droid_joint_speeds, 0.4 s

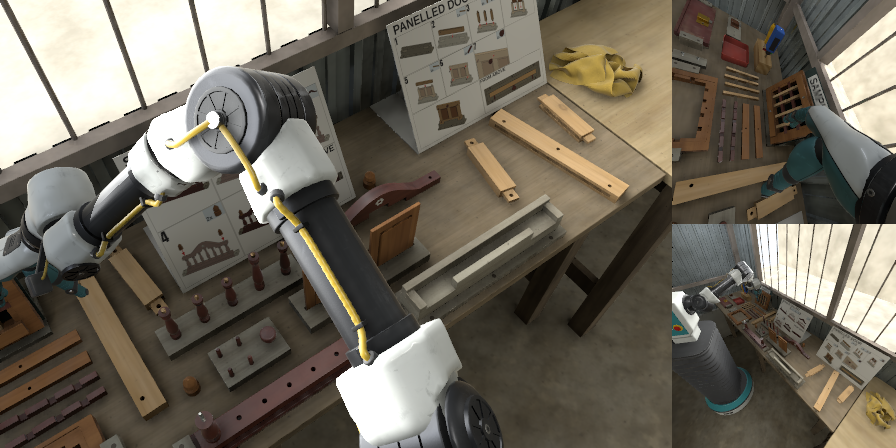R joints -39 124 95 102 -11 23, 517 -498 269, 0 0 -100, 100 0 0, 96, tips 15 -12 123, 24 105 124, 6 106 125, -10 40 66, -21 39 59. Torso joints 427. Base. Camera 105 -45 1051, -3 -57 -82, -100 7 0

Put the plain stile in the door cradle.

[-0.02, 0.02, 0.00, 0.00, 0.01, 0.01, 0.00, 0.000, 0.000, 0.000, 0.000, 0.000, 0.000, 0.000, 0.000, 0.000, 0.000, 0.000, 0.000, 0.000, 0.000, 0.000, 0.000, 0.013, 0.026, 0.063]
